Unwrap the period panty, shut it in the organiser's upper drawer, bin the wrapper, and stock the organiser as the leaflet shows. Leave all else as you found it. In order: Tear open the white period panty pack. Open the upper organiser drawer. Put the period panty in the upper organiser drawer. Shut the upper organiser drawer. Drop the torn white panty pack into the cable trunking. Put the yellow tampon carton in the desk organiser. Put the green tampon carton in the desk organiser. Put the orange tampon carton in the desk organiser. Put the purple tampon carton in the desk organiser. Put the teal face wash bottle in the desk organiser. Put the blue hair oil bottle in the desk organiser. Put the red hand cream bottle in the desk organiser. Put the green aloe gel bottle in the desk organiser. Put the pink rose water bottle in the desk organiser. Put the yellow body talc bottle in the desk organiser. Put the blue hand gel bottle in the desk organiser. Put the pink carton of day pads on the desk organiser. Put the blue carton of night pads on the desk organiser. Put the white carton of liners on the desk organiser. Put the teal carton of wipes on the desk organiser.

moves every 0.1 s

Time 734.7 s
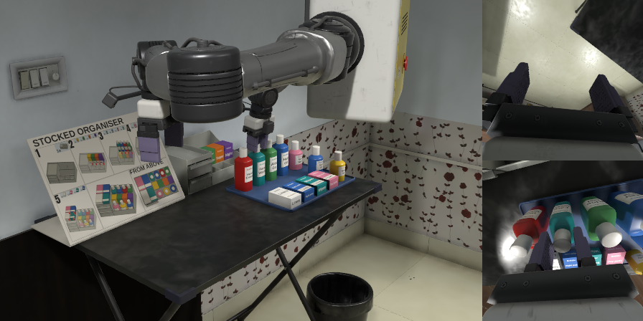C519 R507647706490599509566500575033e573559735 L457592529500600500532500595094e484541452

R500500500500500500496
hold
R500500500500500500496
hold
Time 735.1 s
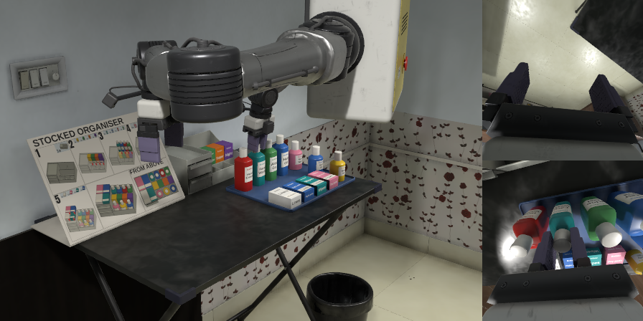C519 R507647706490599509566500575025e573559735 L457592529500600500532500595094e484541452

R500500500500500500496
hold
R500500500500500500496
R500500500500500500505
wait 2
R499495501
R498487501
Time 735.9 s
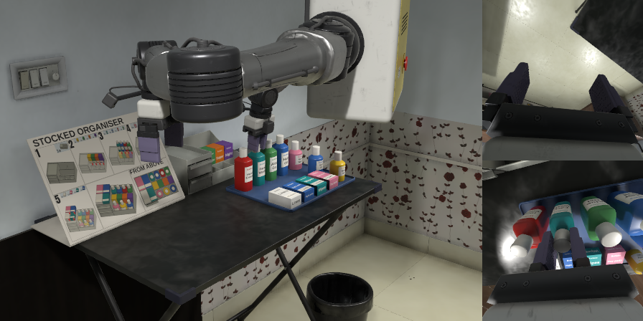C519 R507647706490599509566500575023e573559735 L457592529500600500532500595094e484541452

R495474502
R492462504
R488454505
R487450506
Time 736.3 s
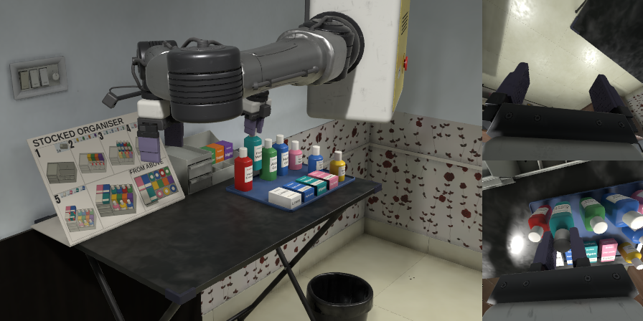C519 R504632707490599509566500575023e576554736 L457592529500600500532500595094e484541452

R484450507
R480455508
R473467511e484492501
R465481515e473495500
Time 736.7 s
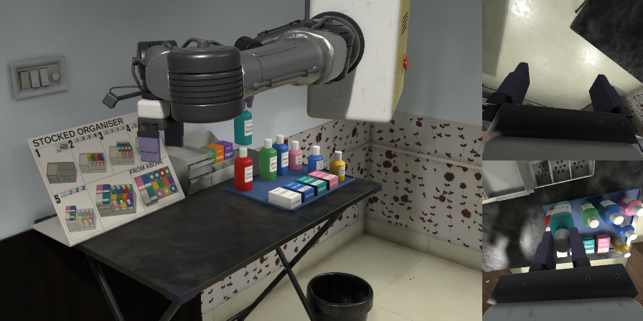C519 R497614710490599509566500575023e574549736 L457592529500600500532500595094e484541452

R458497518
R454509519
R453515519
R453516519
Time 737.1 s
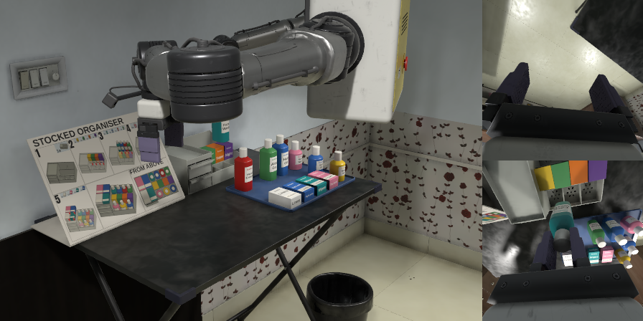C519 R476615719490599509566500575023e558551735 L457592529500600500532500595094e484541452

R455515519
R458514518e462507489
R468511514
R479507509
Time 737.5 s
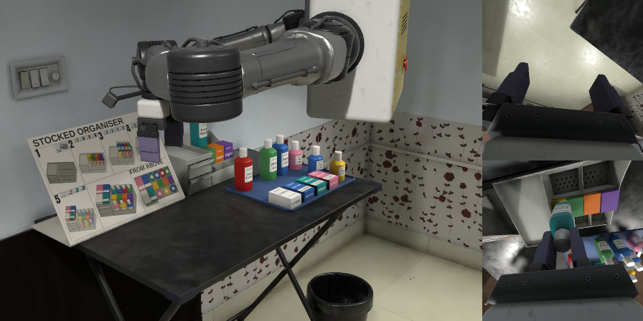C519 R459620726490599509566500575023e542555731 L457592529500600500532500595094e484541452

R491504504
R498501501
hold
hold
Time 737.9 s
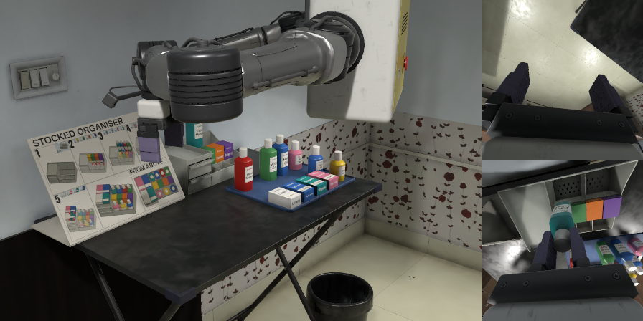C519 R456622728490599509566500575023e539556730 L457592529500600500532500595094e484541452

R497499503
R493499506
R487499510
R483501513
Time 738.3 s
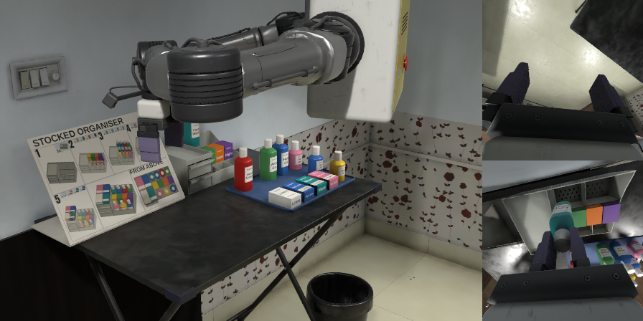C519 R452622731490599509566500575023e537556729 L457592529500600500532500595094e484541452

R484507512
R488513510
R493521506
R497526502
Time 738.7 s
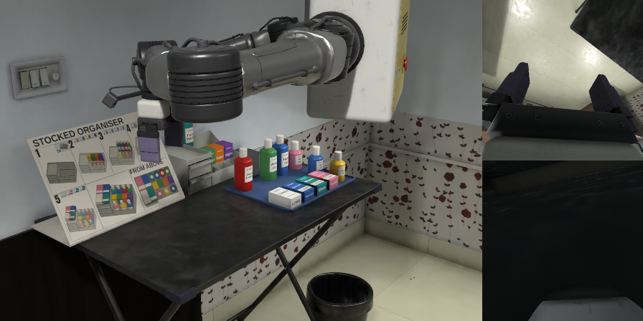C519 R447627734490599509566500575023e531560725 L457592529500600500532500595094e484541452

R499529500
R500529500e493511494
R500528499
R499525498
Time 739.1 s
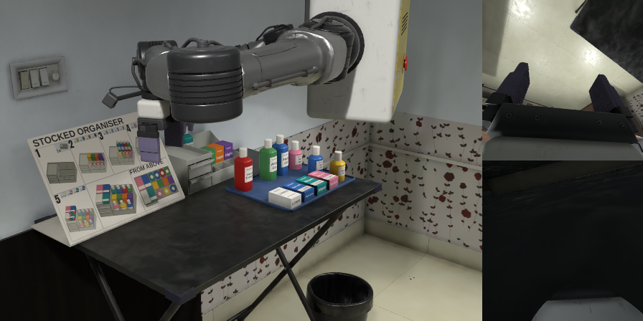C519 R447642734490599509566500575023e528565722 L457592529500600500532500595094e484541452

R499520498
R499514499
R499508500
R499504501500500500510
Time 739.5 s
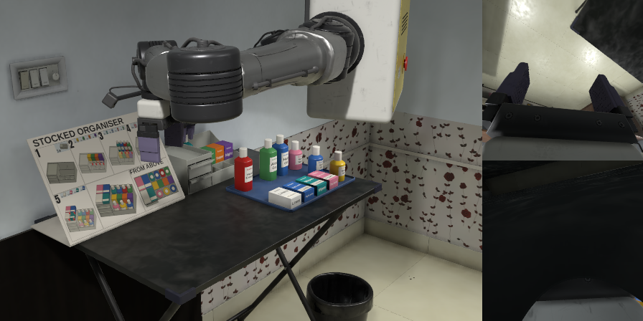C519 R447647734490599509566500575023e526569720 L457592529500600500532500595094e484541452

R500502500500500500507
R500501500
hold
hold
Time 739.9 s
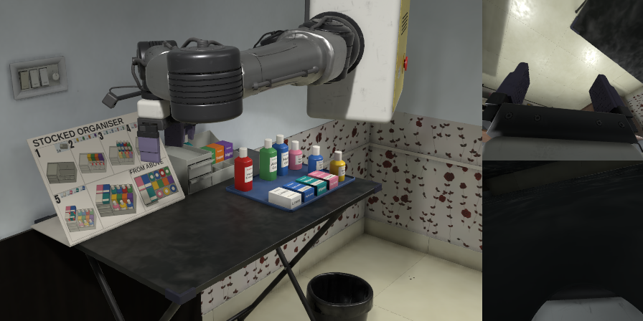C519 R446648734490599509566500575030e526570720 L457592529500600500532500595094e484541452

hold
hold
hold
R501494500
R503487500
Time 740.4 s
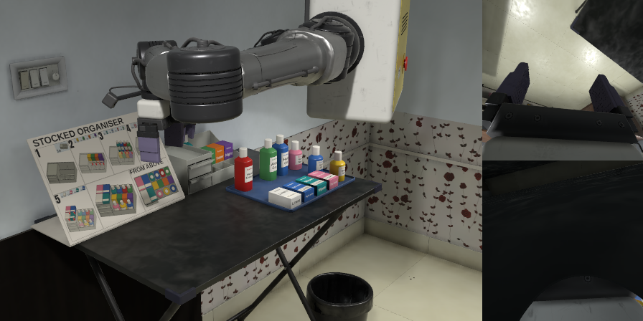C519 R447646734490599509566500575030e526569720 L457592529500600500532500595094e484541452

R511482500
R523481499500500500510
R538486498
R548493498e546485522
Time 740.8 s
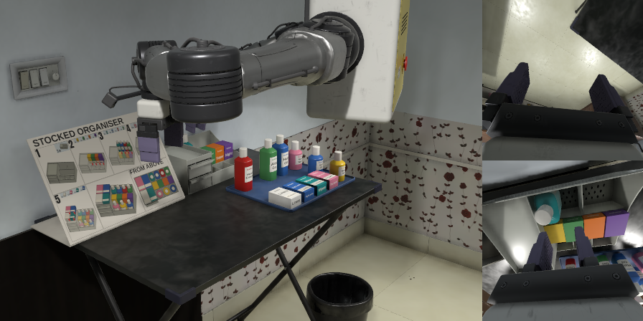C519 R459639733489599509566500575040e537564727 L457592529500600500532500595094e484541452

R554497497e547487519
R555497497e549489515
R556498497e550488512
R556499497
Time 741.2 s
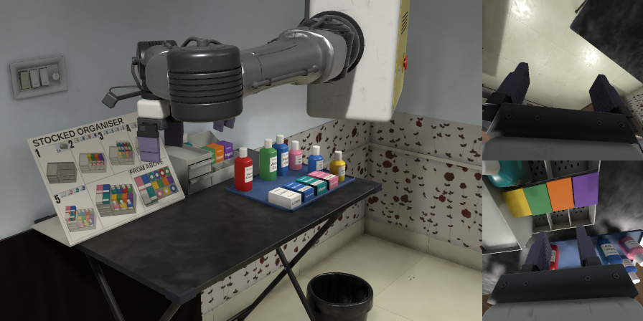C519 R483638732489599509566500575040e559558734 L457592529500600500532500595094e484541452

R556498497
R556498497500501499500
R555498497
R554498497
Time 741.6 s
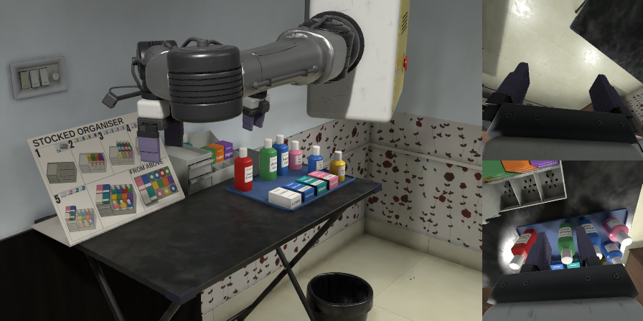C519 R505637730490599510567500574040e581553735 L457592529500600500532500595094e484541452

R552498497
R548498497
R537498498
R524499499
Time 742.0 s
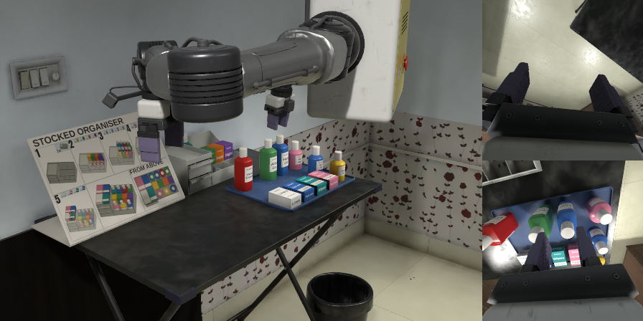C519 R526636729490599510567500574040e598546733 L457592529500600500532500595094e484541452

R511500499
hold
hold
hold
R500503501
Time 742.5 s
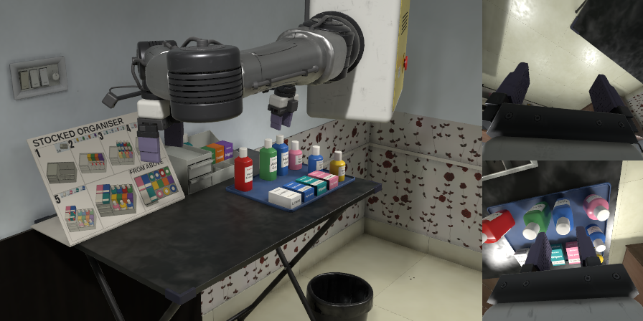C519 R528636729490599509567500574040e600545732 L457592529500600500532500595094e484541452

R500508501
R499514500
R499518500
R500518500
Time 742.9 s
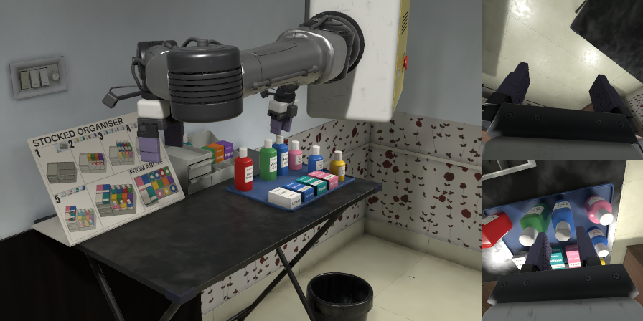C519 R527641729490599509567500574040e597547733 L457592529500600500532500595094e484541452

R501517500
R500513500500499500500
R499507500
R500503500
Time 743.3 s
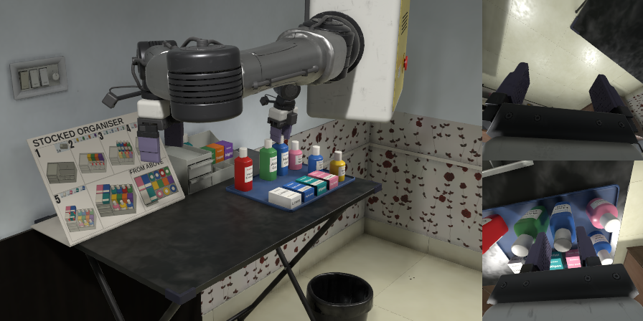C519 R527647729490599509566500575040e594549733 L457592529500600500532500595094e484541452

hold
hold
R500500500500500500496
hold
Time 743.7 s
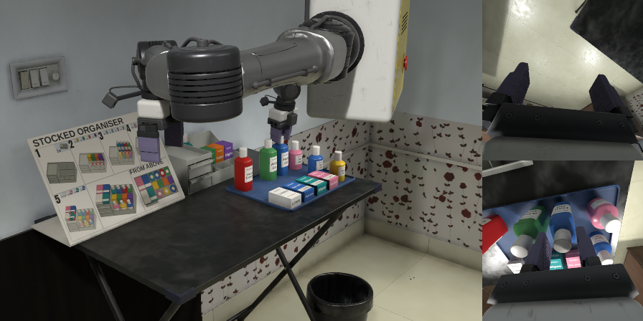C519 R528647729490599509566500575039e594549733 L457592529500600500532500595094e484541452

R500500500500500500496
R500500500500500500496
hold
R500500500500500500496
hold
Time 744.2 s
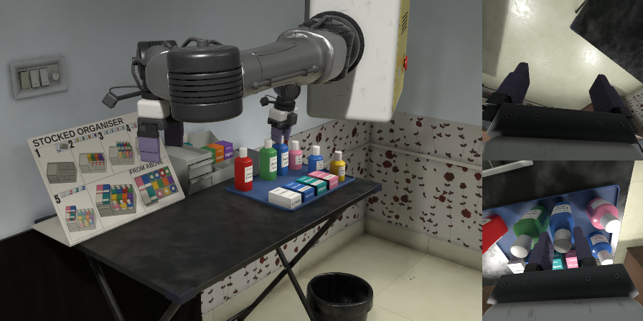C519 R528647729490599509566500575032e594549733 L457592529500600500532500595094e484541452

R500500500500500500496
hold
R500500500500500500496
R500500500500500500496
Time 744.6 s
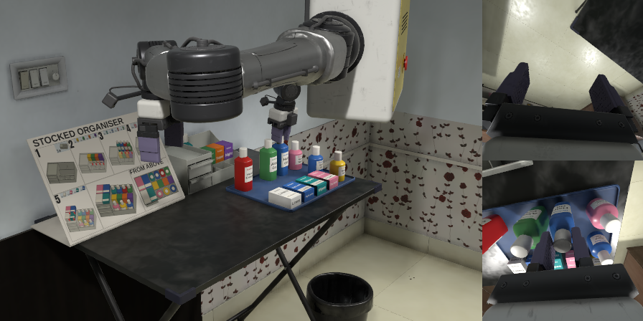C519 R528647729490599509566500575028e594549733 L457592529500600500532500595094e484541452

R500500500500500500496
hold
R500500500500500500496
hold
R500500500500500500496
hold
R500500500500500500496
hold
R500500500500500500505
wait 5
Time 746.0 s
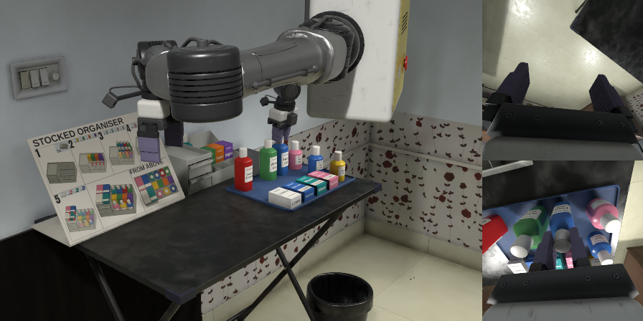C519 R528647729490599509566500575024e594549733 L457592529500600500532500595094e484541452

hold
R499494500
R498487500
R495474501
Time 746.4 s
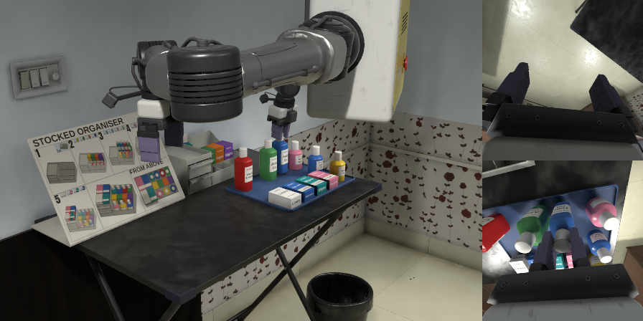C519 R527644729490599509566499575023e595548733 L457592529500600500532500595094e484541452

R493461502
R491452501
R489448501
R486449502e509495497
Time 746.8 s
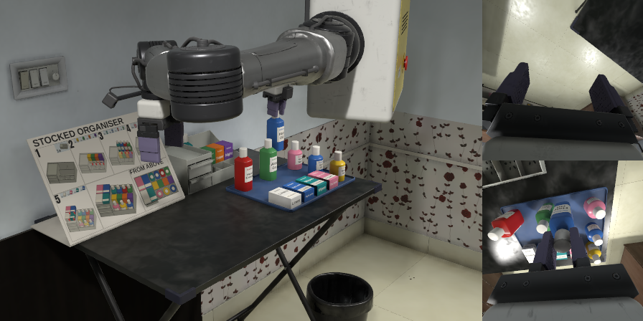C519 R523622729490599509566499575023e601543732 L457592529500600500532500595094e484541452

R483454502e501499499
R474466502
R464480503
R454496504
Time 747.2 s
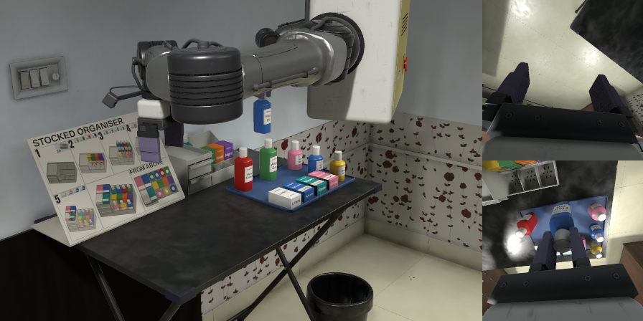C519 R510610731490599509566500575023e596545733 L457592529500600500532500595094e484541452

R449506504500501501500e451511510
R447511504
R446512505
R448514505
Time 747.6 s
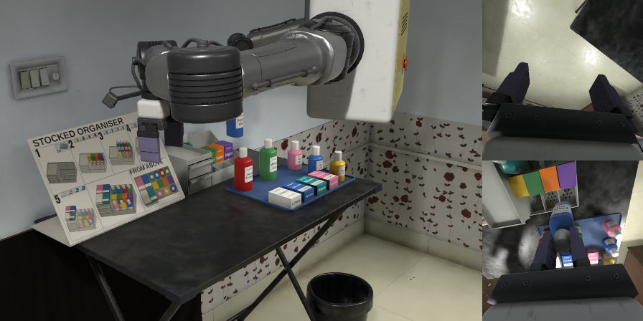C519 R487615733490599509567500574023e574550736 L457592529500600500532500595094e484541452

R448514505
R450513504
R454512504
R465509503
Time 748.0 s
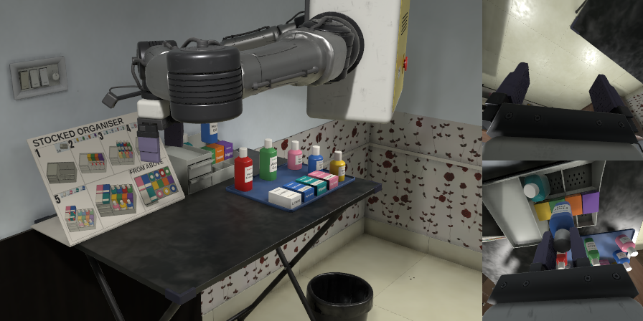C519 R466620734490599509567500575023e552556733 L457592529500600500532500595094e484541452

R478506502
R490503502
hold
hold
hold
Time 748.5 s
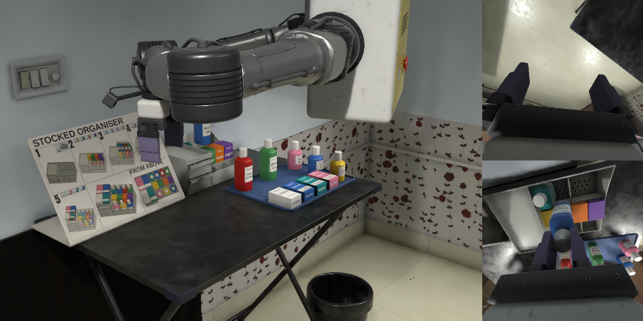C519 R462621735490599509567500575023e546557732 L457592529500600500532500595094e484541452

R497499503
R493499506500499500500e491498498
R487499510e487499496
R484501514500499500500e483502494
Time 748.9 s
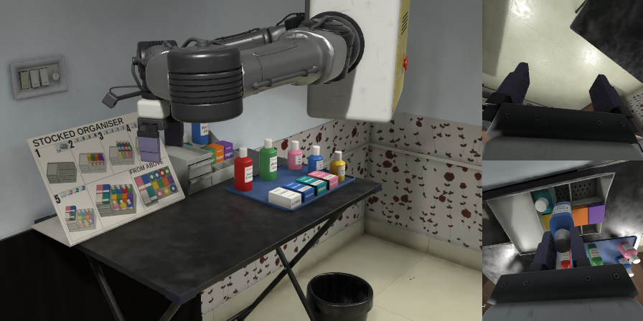C519 R459621737490599509566500575023e543557731 L457592529500600500532500595094e484541452

R485507513500498500500e483503494
R488513510
R493520506
R497526503
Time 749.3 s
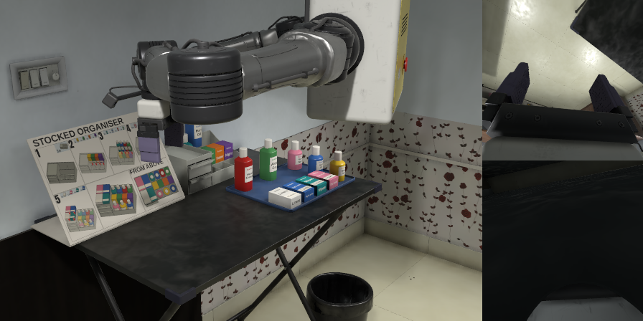C519 R454627742489599508565500576023e537560728 L457592529500600500532500595094e484542452

R500529501
R501529500
R500528500
R500525500
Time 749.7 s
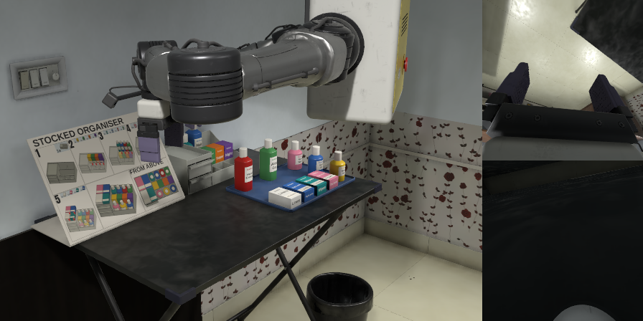C519 R454640742489599509565500576023e534567725 L457592529500600500532500595094e484542452

R500519499
R500514500
R500509500
R500505500500500500510
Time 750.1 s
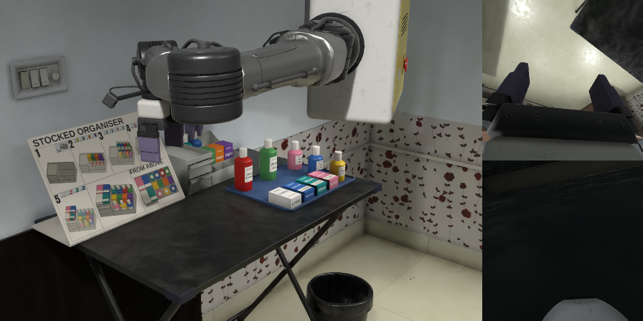C519 R454647742489599509565500576023e533570723 L457592529500600500532500595094e484542452

R500502501500500500507
hold
hold
R500500499
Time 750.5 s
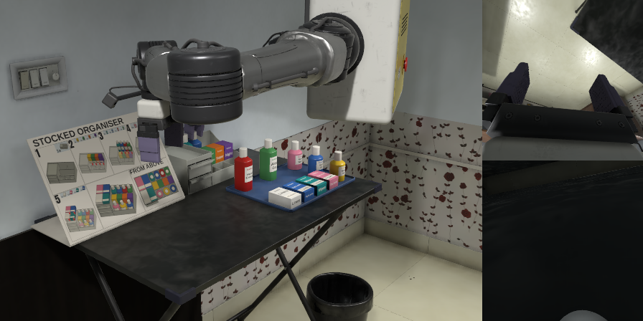C519 R454648742490599509565500576032e532571723 L457592529500600500532500595094e484542452

hold
hold
hold
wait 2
R501494500
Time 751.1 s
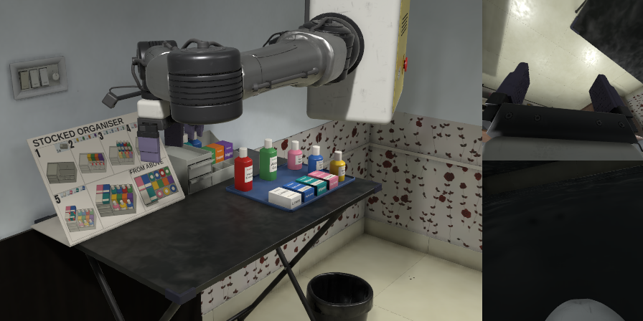C519 R454648742490599509565500576030e532571723 L457592529500600500532500595094e484542452

R502488499
R507483493
R513482485500500500510e517484512
R522486476e524486513
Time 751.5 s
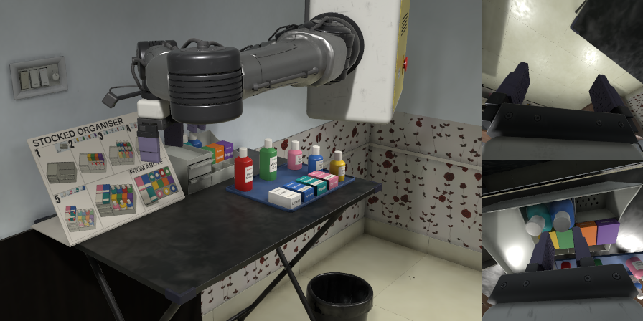C519 R457641739489599509565500576030e537566727 L457592529500600500532500595094e484541452

R529491468e529489513
R534495463500501499500e529494511
R536497461e528495509
R536497461499501500500
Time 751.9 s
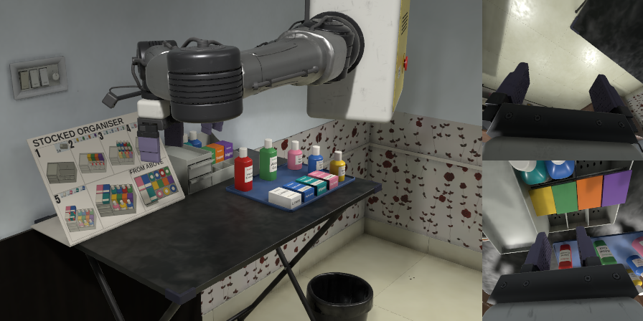C519 R472638721490599509566500576040e550562732 L457592529500600500532500595094e484541452

R536498461
R536498461
R535498461
R533498463500501499500
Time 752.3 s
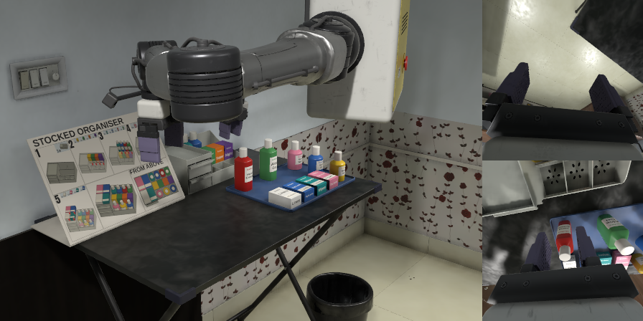C519 R488636704489599509566500575040e560561734 L457592529500600500532500595094e484541452

R530498467
R523498475
R515499484
R507500492
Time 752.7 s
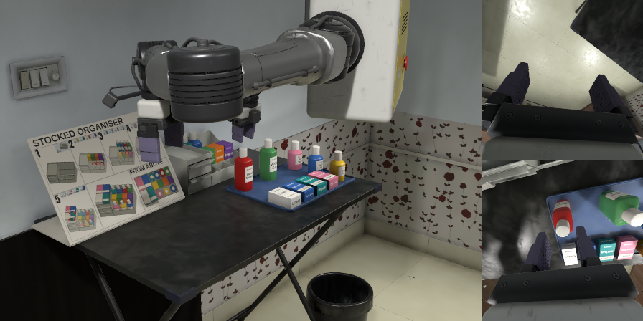C519 R497636694490599509567500575040e564562734 L457592529500600500532500595094e484541452

Re499497501
hold
hold
R500504500
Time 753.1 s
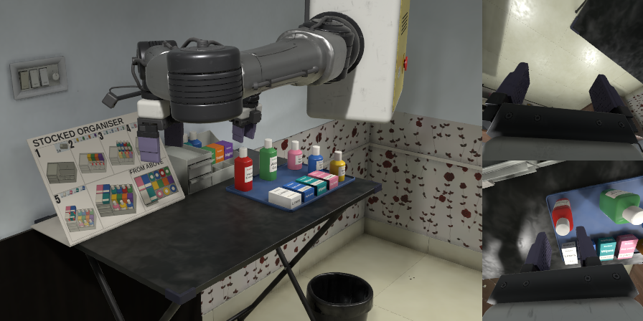C519 R497636694490599509567500575040e564561734 L457592529500600500532500595094e484541452

R500508499
R500514499
R500518500500500501500
R500519500
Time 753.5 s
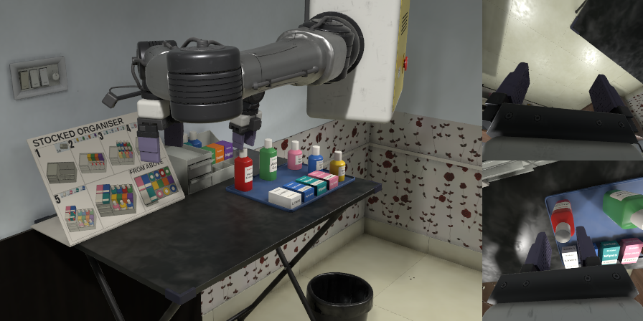C519 R497643694490599509567500575040e563564734 L457592529500600500532500595094e484541452

R500517500
R500512500
R500507500
R500503500
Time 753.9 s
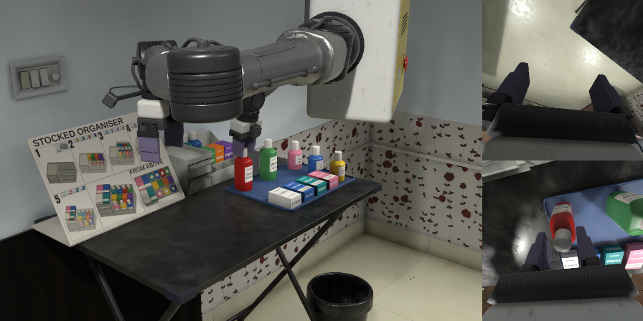C519 R497647694489599509567500575040e562566733 L457592529500600500532500595094e484541452

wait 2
R500500500500500500496
hold
R500500500500500500496
hold
R500500500500500500496
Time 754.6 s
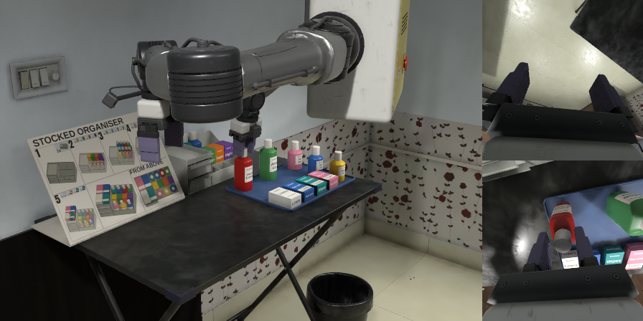C519 R497647694489599509567500575036e561566733 L457592529500600500532500595094e484541452

hold
R500500500500500500496
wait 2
R500500500500500500496
R500500500500500500496
